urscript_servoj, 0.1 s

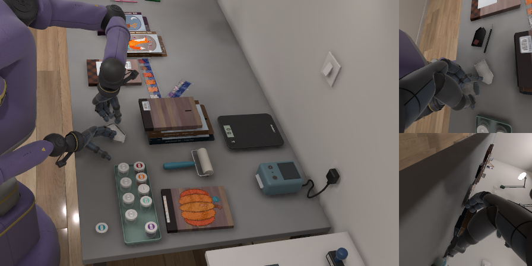R joints 46 -16 -91 62 -11 -13 -20, 382 302 25, 76 49 -41, -54 84 2, 83, tips 17 -11 104, 26 92 107, 7 92 107. L joints 58 65 -60 126 82 -101 -126, 374 323 135, 43 -2 -90, 90 -6 43, 26, tips 16 -18 106, 26 -60 107, 7 -60 107. Torso joints 312. Camera 1030 -524 1144, -28 67 -69, 84 51 15
servoj([0.8067, -0.2795, -1.5954, 1.0749, -0.1853, -0.2308, -0.3568]) # right
rq_move(0) # right
set_thumb([0.017, -0.011, 0.104]) # right
set_index([0.026, 0.092, 0.107]) # right
set_middle([0.007, 0.092, 0.107]) # right
servoj([1.0078, 1.1280, -1.0464, 2.1947, 1.4309, -1.7662, -2.2046]) # left
rq_move(176) # left
set_thumb([0.016, -0.018, 0.106]) # left
set_index([0.026, -0.060, 0.107]) # left
set_middle([0.007, -0.060, 0.107]) # left
set_torso([0.312])

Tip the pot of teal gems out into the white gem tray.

servoj([0.8090, -0.2806, -1.5986, 1.0731, -0.1834, -0.2336, -0.3574]) # right
set_index([0.026, 0.092, 0.106]) # right
servoj([1.0042, 1.1501, -1.0597, 2.2256, 1.3920, -1.7846, -2.2180]) # left
rq_move(222) # left
set_thumb([0.018, -0.026, 0.105]) # left
set_index([0.026, -0.054, 0.105]) # left
set_middle([0.007, -0.057, 0.106]) # left
